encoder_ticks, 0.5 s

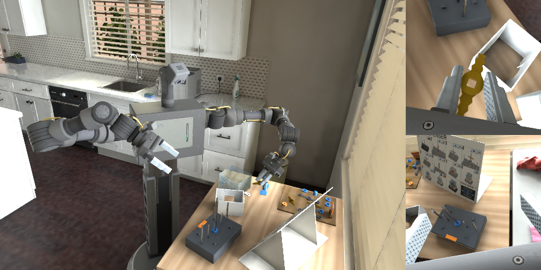R joints 113 49 -75 122 -56 9 -60, 506 -120 490, 41 71 -58, 86 -50 0, 110. L joints 75 85 -78 116 -63 33 -141, 379 384 208, 2 -68 -73, -100 -3 0, 27. Torso joints 815. Base. Camera 1372 -379 1016, -83 36 -42, 38 92 4
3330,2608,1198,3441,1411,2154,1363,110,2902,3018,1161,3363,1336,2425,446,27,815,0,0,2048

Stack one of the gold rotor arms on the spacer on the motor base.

3329,2608,1198,3442,1411,2153,1363,110,3049,2799,1135,3360,1252,2478,484,21,816,0,0,2048
